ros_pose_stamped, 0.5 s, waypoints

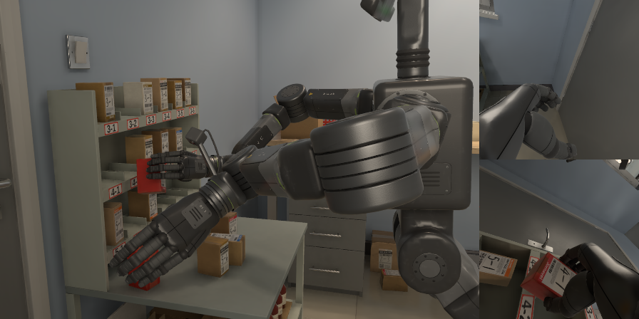R 632 -17 975, 97 23 -9, -20 93 30, 49, tips 16 12 124, 21 75 125, 4 75 125, -13 75 121, -28 90 109. L 445 418 961, 77 0 -64, 0 -100 0, 75, tips 15 -2 125, 21 -92 126, 4 -92 125, -13 -92 122, -28 -94 108. Base. Camera 103 998 1237, 27 -94 -19, -96 -28 -1
right_pose: {position: {x: 0.6325, y: -0.0169, z: 0.9752}, orientation: {x: 0.025, y: 0.737, z: 0.180, w: 0.651}}
right_gripper: {position: 0.0485}
right_thumb: {thumb_x: 0.0160, thumb_y: 0.0119, thumb_z: 0.1244}
right_index: {index_x: 0.0209, index_y: 0.0753, index_z: 0.1251}
right_middle: {middle_x: 0.0041, middle_y: 0.0754, middle_z: 0.1248}
right_ring: {ring_x: -0.0128, ring_y: 0.0749, ring_z: 0.1211}
right_little: {little_x: -0.0277, little_y: 0.0904, little_z: 0.1088}
left_pose: {position: {x: 0.4453, y: 0.4185, z: 0.9605}, orientation: {x: 0.906, y: 0.001, z: 0.423, w: 0.002}}
left_gripper: {position: 0.0753}
left_thumb: {thumb_x: 0.0148, thumb_y: -0.0016, thumb_z: 0.1247}
left_index: {index_x: 0.0211, index_y: -0.0919, index_z: 0.1255}
left_middle: {middle_x: 0.0044, middle_y: -0.0919, middle_z: 0.1253}
left_ring: {ring_x: -0.0127, ring_y: -0.0924, ring_z: 0.1216}
left_little: {little_x: -0.0277, little_y: -0.0937, little_z: 0.1076}
base: {forward: 0.0000, left: 0.0000, turn_left: 0.000}

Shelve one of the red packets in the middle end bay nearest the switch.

right_pose: {position: {x: 0.6456, y: 0.0401, z: 1.0155}, orientation: {x: -0.037, y: 0.707, z: 0.038, w: 0.705}}
right_gripper: {position: 0.0336}
right_thumb: {thumb_x: 0.0163, thumb_y: 0.0273, thumb_z: 0.1225}
right_index: {index_x: 0.0207, index_y: 0.0656, index_z: 0.1234}
right_middle: {middle_x: 0.0042, middle_y: 0.0719, middle_z: 0.1240}
right_ring: {ring_x: -0.0127, ring_y: 0.0732, ring_z: 0.1208}
right_little: {little_x: -0.0276, little_y: 0.0905, little_z: 0.1089}
left_pose: {position: {x: 0.4452, y: 0.4188, z: 0.9606}, orientation: {x: 0.906, y: 0.001, z: 0.423, w: 0.002}}
left_thumb: {thumb_x: 0.0147, thumb_y: -0.0012, thumb_z: 0.1247}
left_index: {index_x: 0.0210, index_y: -0.0921, index_z: 0.1255}
left_middle: {middle_x: 0.0044, middle_y: -0.0921, middle_z: 0.1253}
left_ring: {ring_x: -0.0126, ring_y: -0.0920, ring_z: 0.1216}
left_little: {little_x: -0.0272, little_y: -0.0941, little_z: 0.1076}
base: {forward: 0.0000, left: -0.0001, turn_left: 0.000}
